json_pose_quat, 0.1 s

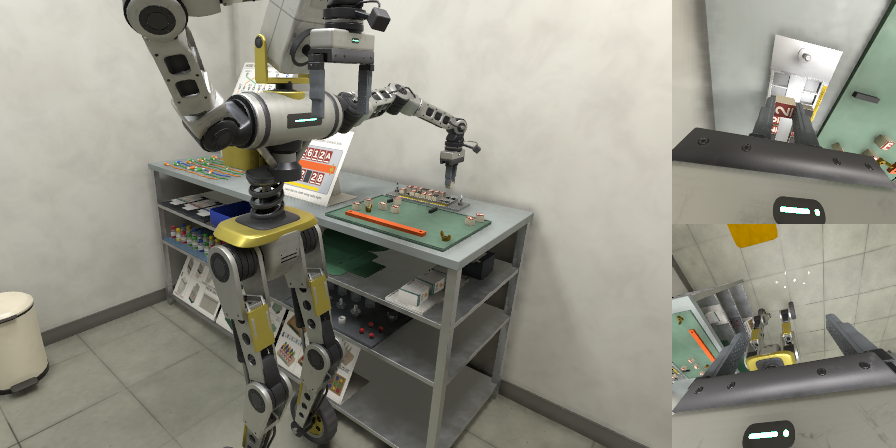R 364 -172 1268, 0 0 -100, 0 -100 0, 110. L 150 759 940, 0 0 -100, 0 -100 0, 25. Base. Camera 839 -754 1326, -60 73 -34, 76 64 2
{"right": {"position": [0.364, -0.172, 1.268], "rotation": [0.001, -1.000, 0.000, -0.001], "gripper": 0.110}, "left": {"position": [0.150, 0.759, 0.940], "rotation": [0.002, 1.000, 0.001, 0.001], "gripper": 0.025}, "base": [0.000, 0.000, 0.000]}

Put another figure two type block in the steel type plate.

{"right": {"position": [0.365, -0.173, 1.267]}, "left": {"position": [0.145, 0.767, 0.923], "rotation": [-0.002, 1.000, 0.006, 0.002], "gripper": 0.015}}
